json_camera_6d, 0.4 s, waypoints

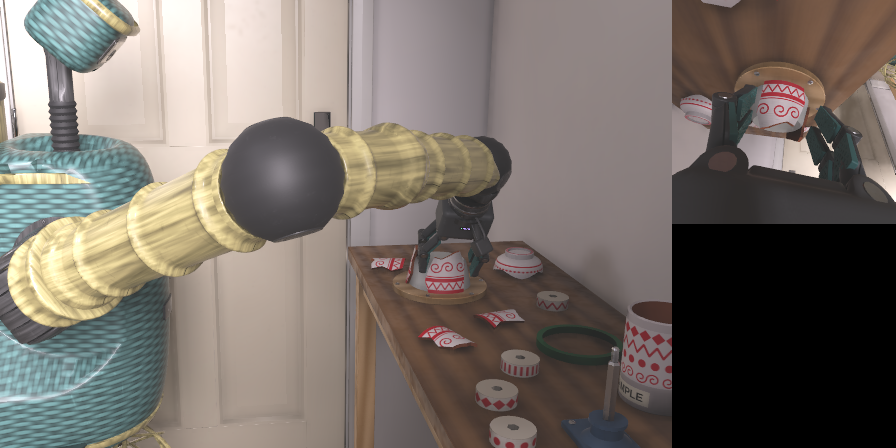R 192 59 1280, -9 63 77, -100 -8 -5, 76. Camera 459, 0 -97 -25
{"arm": {"position": [0.192, 0.059, 1.280], "rotation": [-0.028, 0.773, -0.634, -0.995, -0.080, -0.054], "gripper": 0.076}}

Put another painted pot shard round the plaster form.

{"arm": {"position": [0.168, -0.011, 1.304], "rotation": [0.368, 0.613, -0.699, -0.922, 0.336, -0.191], "gripper": 0.076}}
